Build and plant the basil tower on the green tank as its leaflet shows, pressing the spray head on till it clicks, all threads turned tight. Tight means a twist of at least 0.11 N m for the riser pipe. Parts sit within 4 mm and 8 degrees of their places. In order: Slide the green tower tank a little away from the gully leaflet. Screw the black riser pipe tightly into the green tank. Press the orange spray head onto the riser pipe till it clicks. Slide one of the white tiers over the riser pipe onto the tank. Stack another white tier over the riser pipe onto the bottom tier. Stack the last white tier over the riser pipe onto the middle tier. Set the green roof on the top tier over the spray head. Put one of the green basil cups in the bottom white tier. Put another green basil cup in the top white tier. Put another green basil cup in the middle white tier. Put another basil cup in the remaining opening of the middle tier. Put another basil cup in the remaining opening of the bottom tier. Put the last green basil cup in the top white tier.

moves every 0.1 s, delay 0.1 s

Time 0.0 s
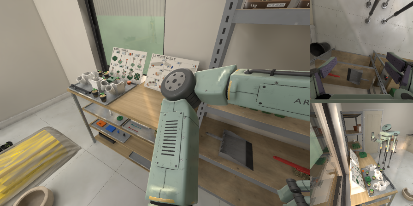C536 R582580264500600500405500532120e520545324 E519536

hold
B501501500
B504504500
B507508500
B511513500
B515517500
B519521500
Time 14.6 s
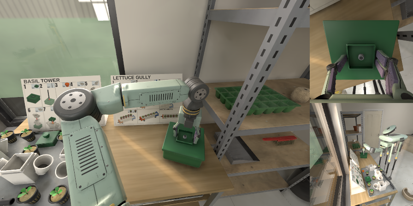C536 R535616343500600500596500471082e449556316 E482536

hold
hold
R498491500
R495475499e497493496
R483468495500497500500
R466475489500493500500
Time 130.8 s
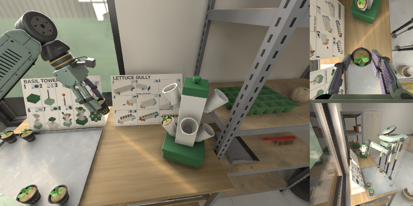C536 R448567344536593504502504400056e412554263 E482536

R551476507505524494500e513494532
R550477507505523495500e515492531
R550477506505522495500
R551476507505522495500
R550477507505520495500
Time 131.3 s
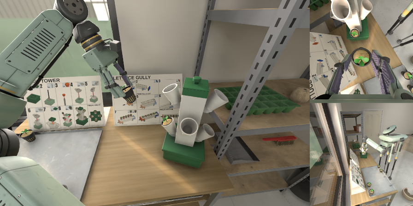C536 R474555348544590495462514408056e419551279 E482536

R551476507504519495500
R551477507504518496500
R549478506504516497500
R541487504503511497500
R532496502502507498500e515495513
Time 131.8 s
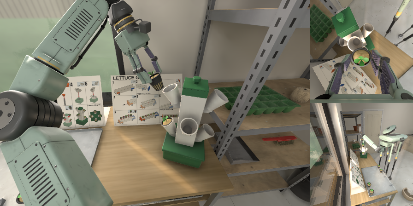C536 R500543351547587487436523426056e433546297 E482536

R517502501
R505501500500501499500
R500500500
hold
R501502500
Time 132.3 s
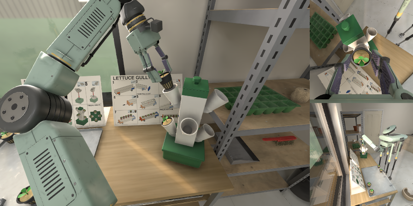C536 R506543351548587485434525429056e437545301 E482536

R506512498
R511523496501499500500
R513526496
R511522496
R506512498
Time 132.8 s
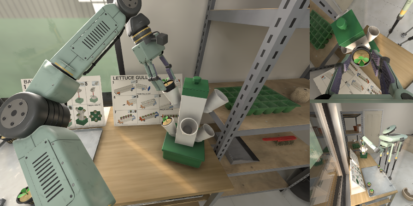C536 R511552350548587487434525429056e434549300 E482536

hold
R500500500
hold
R500499500500500500512
hold
R500500500
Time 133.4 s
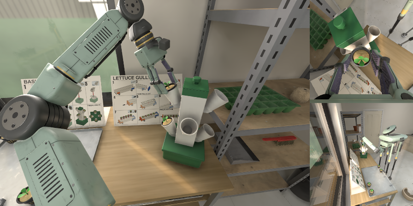C536 R512554350548587487434525429057e434551301 E482536

hold
R498499500
R488491499
R476485496500499501500
R465496486500497502500
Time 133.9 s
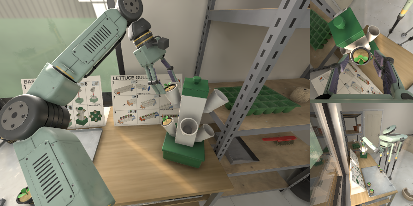C536 R510552350548587486434525429068e433550300 E482536

R459513477500495504500e471507467
R456524472500493506500
R457526471499492507500e469504452
R458527471499492507500e472499447
R457527471499492508500e476502448
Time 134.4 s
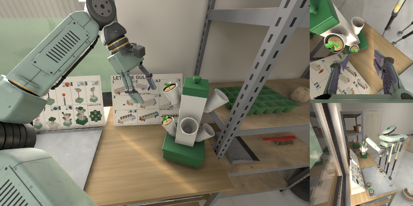C536 R490558339542590491440521423068e420553283 E482536

R457526472499491508500e481505451
R457527472499490509500e485499444
R458526471499491509500e489498444
R457526470499490509500e492501446
R457526472499490509500e498496445
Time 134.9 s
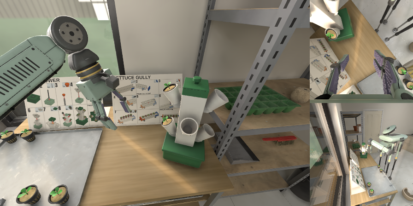C536 R468572324530595496451512414068e411553255 E482536

R458526472499490509500e501497446
R457527471499490509500e502503449
R458526472500491508500e505503451
R458526472500491508500e511497451
R457526470499491508500e511502453
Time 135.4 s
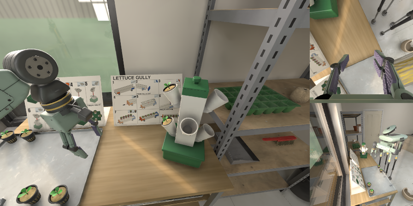C536 R446586309517599500466506406068e411555228 E482536

R458526471499492508500e509510461
R458527472499492507500e510511462
R460529474500493506500e516500463
R463531475500494506500e515502468
R474531482499496505500e508508479
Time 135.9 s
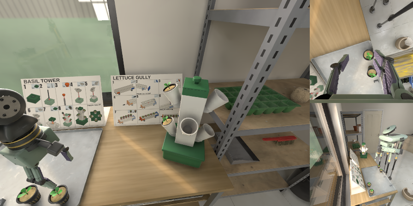C536 R425600294505600501480502402068e417557206 E482536

R487528491e502511490
R495518498500499501500
R499507500
hold
hold
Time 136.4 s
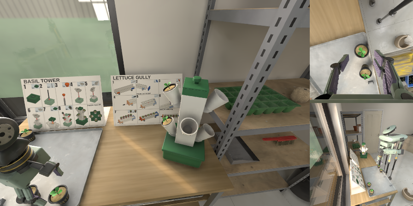C536 R417611289500600500484501401068e419560199 E482536

R500516501
R500531501
R501536501
R501528500
R501516500
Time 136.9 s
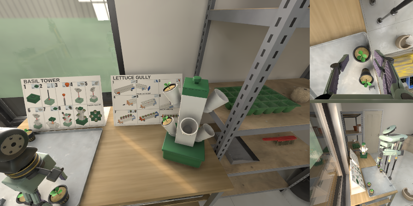C536 R417621289500600500484500401068e418565199 E482536

hold
hold
hold
R499500499499501500487
R499500498
hold
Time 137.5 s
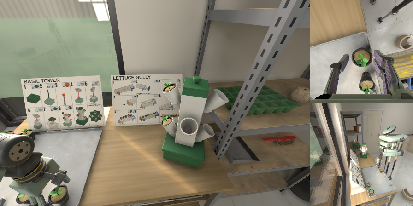C536 R417625289500600500483500401067e417567199 E482536

R500497499
R500483500
R503467501500501501500
R513457503501504501500
R525456505502508502500
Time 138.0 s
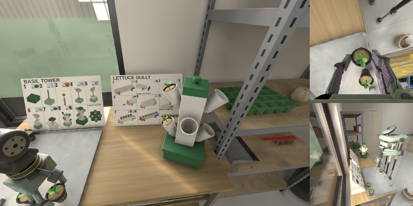C536 R418618289500600500482500402056e418564199 E482536

R538462508504513502500
R547470510505517503500
R552476511506521503500
R553478511507523504500e497491513
R553478511507524504500e495491516
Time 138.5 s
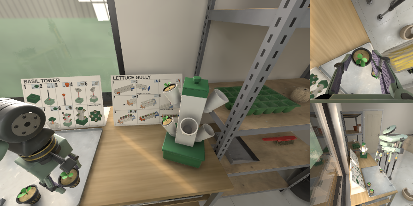C536 R437600293495600508459505409056e418556203 E482536

R554478511508526504500e494491522
R554478512508527504500e492492527
R553478512508527504500e492490531
R554478512508527504500e493488536
R555478512508528504500e494485540
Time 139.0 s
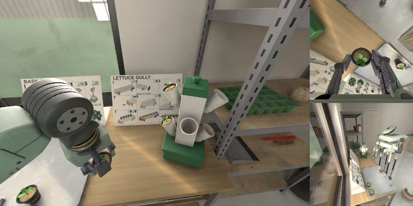C536 R464588299493597523423510437056e416551214 E482536

R554478512508528504500e497483542
R554478512508528504500e501481544
R553478511508527504500e501486554
R554477512508526504500e503489566
R555477512508525503500e508493578
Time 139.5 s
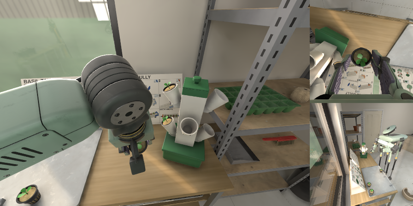C536 R491577305500592538402508481056e415541237 E482536

R553478512507523503500e516494579
R554477511506521503500e525492578
R551480511505518503500e532493573
R543488511504513502500e530497560
R532496511503509501500e523497538
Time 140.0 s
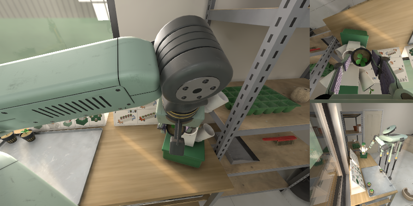C536 R518565311511588547402501520056e425536276 E482536

R516501507502504500500e511498515
hold
R500500500
hold
R500502501
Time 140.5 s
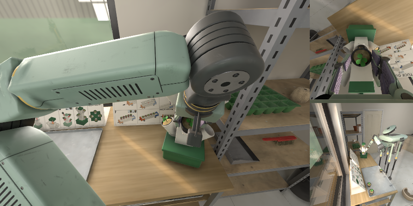C536 R527565314514587548404499528056e431536286 E482536

R501511507e501514516
R503521513500501499500e502522523
R505526514e501519518
R504521511
R502512506
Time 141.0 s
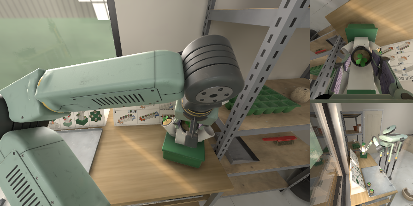C536 R528572318515587548404500529056e431542292 E482536

hold
hold
hold
R500500500500500500512
R500500500
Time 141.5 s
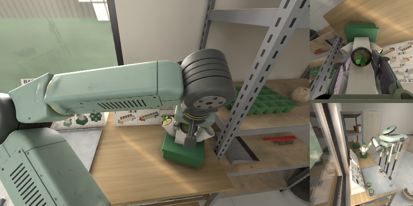C536 R528575320515586548404500529056e431543293 E482536

hold
hold
R498498499
R491489495500499500500
R481481491500498500500
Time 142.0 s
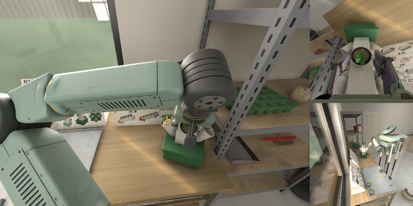C536 R528575320515586548404500529068e431543293 E482536

R464487496500495500500
R451500506500492500500
R444509512500489500500
R443511512500488501500e468521452
R444511511500487501500e472514445
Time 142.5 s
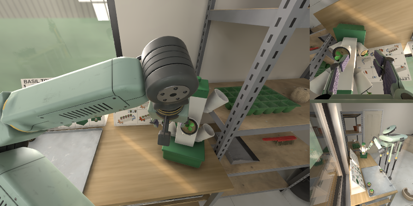C536 R509571320510586549402501519068e419553282 E482536

R443511511500487501500e478508440
R443511513500486500500e484511448
R443510513500485501500
R443510513500484501500
R443510512500484501500
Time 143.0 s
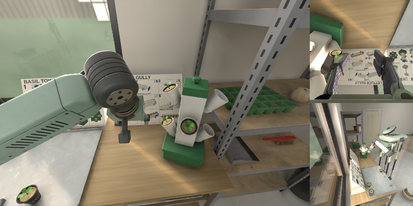C536 R480577326498586550400501495068e409560255 E482536

R443511512500483500500
R443511512500483500500e498504469
R444510512500483501500e501493468
R443510512501483501500e503493475
R444510512501483501500e501501486
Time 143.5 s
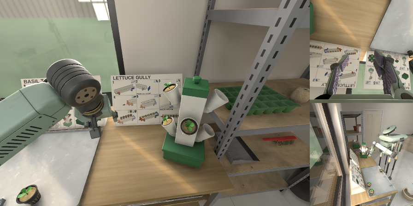C536 R450582332484587547406500467068e407565240 E482536

R443511513500482500500
R443510513500482500500
R444510513501482501500
R444510512501483501500
R444510513500483501500
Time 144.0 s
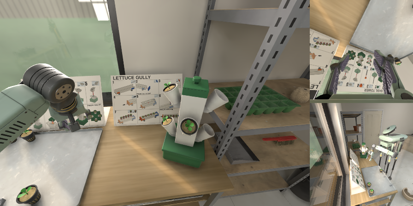C536 R421588338471587540420501440068e407566235 E482536

R444510513500483501500
R445510513500483501500
R444510513501483501500e499503516
R444510513501484501500e499504519
R444511514501484501500e499505522
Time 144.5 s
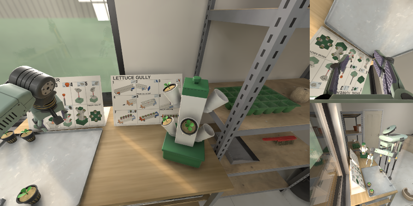C536 R392593344460587529441500419068e406566240 E482536

R444510514500485501500
R445510513500486500500
R445510513501486501500
R445510514501487501500
R445511514500488501500
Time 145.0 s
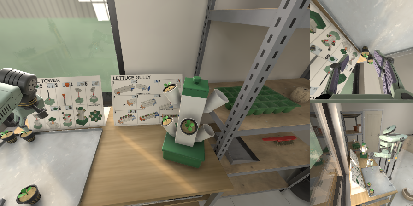C536 R363599349454587518464500407068e407568252 E482536

R446513514500489501500
R451517513501490501500
R466522510501493502500
R481524507
R493517505
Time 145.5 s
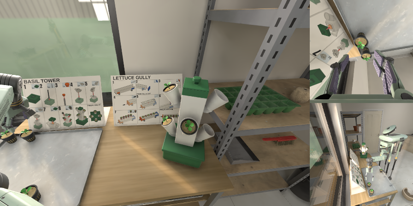C536 R338607354452587509482500402068e410570271 E482536

hold
hold
R501499501500500500500
hold
hold
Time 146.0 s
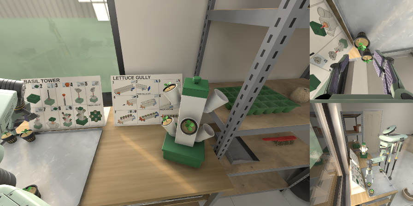C536 R336612355450586509482500402068e410572272 E482536

R501516500500499500500
R501531500
R500536500
R500528500
R500516499e498512499
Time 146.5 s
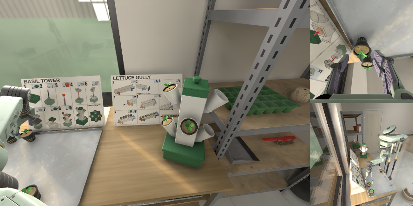C536 R336621355451587509483500401068e410577271 E482536

hold
R500501500
hold
R501500500500500500486
hold
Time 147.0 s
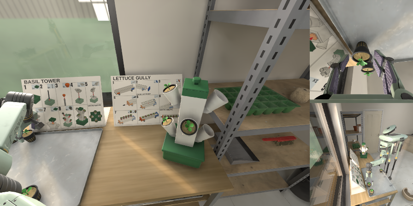C536 R336626355450586509483500401068e409580271 E482536

hold
hold
R499497500
R500483500
R503467501
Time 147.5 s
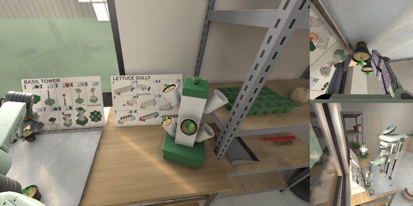C536 R336625355451587508483500401056e410580271 E482536

R514457502499503499500
R526456502499506498500
R539465503498508498500
R547473504498510498500
R553479505497513497500
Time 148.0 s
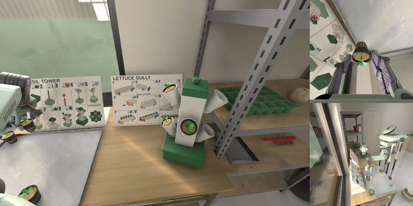C536 R348605357453588511475499403056e409570268 E482536

R554482504497514496500
R555482505496515496500e500494493
R555482505496516496500
R555482505496517496500
R554481504496517495500
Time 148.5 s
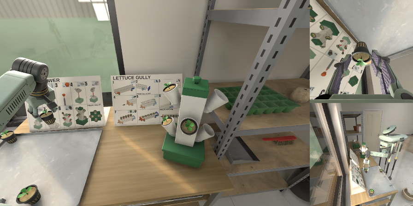C536 R376595359461591517450496413056e409565262 E482536

R554481505496517495500
R556482505496518495500
R556482505496519495500
R556482505496520495500
R555482505496520495500e508483510
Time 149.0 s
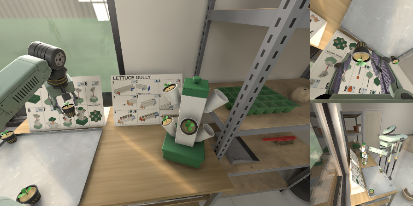C536 R404585361475594522426495433056e410560264 E482536

R555482505496520495500e509481511
R556483505495520495500
R556484505495520495500
R557486505496520495500
R557486504496520495500
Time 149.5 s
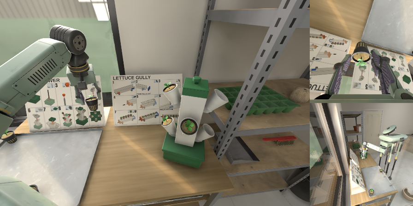C536 R432577364490597520407498464056e415553271 E482536

R556488504496520495500
R556490505496520495500
R556491504496519496500
R557492504496519496500
R558492504496519496500
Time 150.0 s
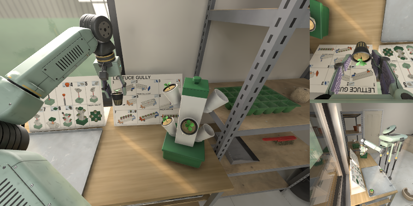C536 R461571366503599515400504498056e421550283 E482536

R557493505496519495500
R557494504496519495500
R556494504496518496500
R557494504496518496500
R556494504497517496500
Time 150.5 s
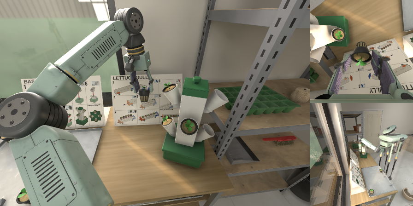C536 R491567368514599504406512531056e434549300 E482536

R556494504497516496500
R556494504497515496500
R557494504497514497500
R557494505497513497500
R555494504498513497500
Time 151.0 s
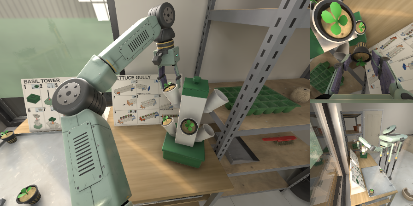C536 R520564371519598493418520554056e453548315 E482536

R555495503498512497500
R544500500499509498500
R531505498499505498500
R515505498
hold
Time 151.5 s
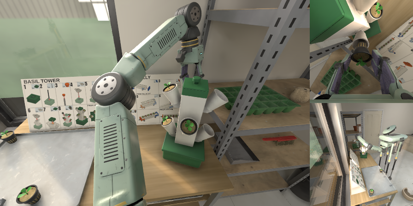C536 R542564371522597487429525566056e473548323 E482536

hold
hold
R497511494501500499500
R495521488
R493524487
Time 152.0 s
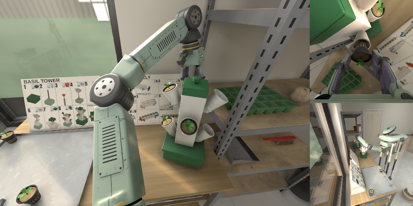C536 R542567369523597488429525566056e471549323 E482536

R495519489
R498511493
hold
hold
hold
R500500500500500500512
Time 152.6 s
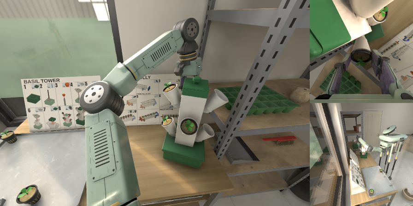C536 R541574366523597488429525566056e463554322 E482536

hold
hold
hold
hold
hold
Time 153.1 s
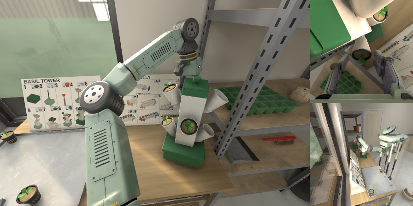C536 R541574366523597488429525566068e463554322 E482536

R497493503
R492481507500499500500
R484475510501497501500
R474479513503494502500
R467488518503491502500e488488490
R464494525503490502500
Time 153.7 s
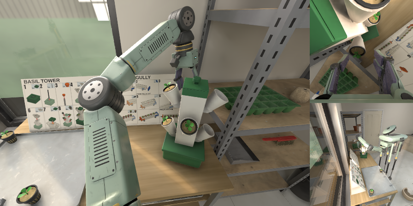C536 R534566369522597490426523563068e464550321 E482536

R460501522504489502500
R453508510504489503500
R446512499504488503500
R445514495505487503500
R445515493505486503500
